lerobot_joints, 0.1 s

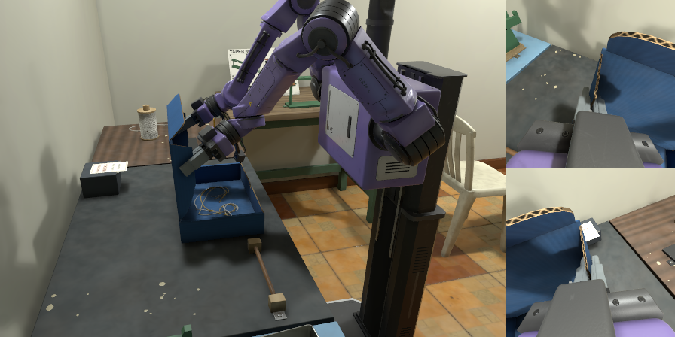R joints 162 -6 3 132 19 35 -20, 556 -265 212, 83 -21 -51, -24 -97 0, 8. L joints 143 -3 44 112 52 73 -70, 550 45 210, 82 24 -51, 28 -96 -1, 8. Torso joints 713. Base. Camera 560 968 626, -18 -89 -42, -98 19 0
{"right_j1.pos": 161.9, "right_j2.pos": -5.6, "right_j3.pos": 2.9, "right_j4.pos": 131.6, "right_j5.pos": 18.7, "right_j6.pos": 34.7, "right_j7.pos": -19.8, "right_grip.pos": 9, "left_j1.pos": 143.3, "left_j2.pos": -3.2, "left_j3.pos": 43.6, "left_j4.pos": 112.4, "left_j5.pos": 52.3, "left_j6.pos": 73.4, "left_j7.pos": -70.4, "left_grip.pos": 8, "t1.pos": 713.4, "forward.pos": 0.0, "left.pos": 0.0, "turn_left.pos": 0.0}

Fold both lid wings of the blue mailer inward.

{"right_j1.pos": 162.6, "right_j2.pos": 8.6, "right_j3.pos": -0.9, "right_j4.pos": 132.8, "right_j5.pos": -2.3, "right_j6.pos": 34.5, "right_j7.pos": -22.0, "right_grip.pos": 10, "left_j1.pos": 144.8, "left_j2.pos": 3.7, "left_j3.pos": 41.5, "left_j4.pos": 119.4, "left_j5.pos": 42.5, "left_j6.pos": 64.4, "left_j7.pos": -67.7, "left_grip.pos": 9, "t1.pos": 713.5, "forward.pos": 0.0, "left.pos": 0.0, "turn_left.pos": 0.0}
